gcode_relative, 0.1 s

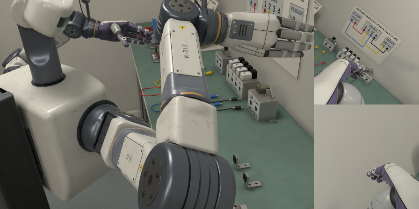R 343 -429 503, 94 -6 -34, -4 -100 7, 96, tips 15 -12 123, 21 106 124, 4 106 125, -13 107 122, -28 104 102. L 444 95 356, 5 -94 -33, -100 -7 4, 96, tips 15 12 123, 21 -106 124, 4 -106 125, -13 -107 122, -28 -104 102. Base. Camera -308 -707 734, 62 61 -50, 67 -74 -7

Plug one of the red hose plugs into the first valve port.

M100 (base) 10.3 13.5 -3.7
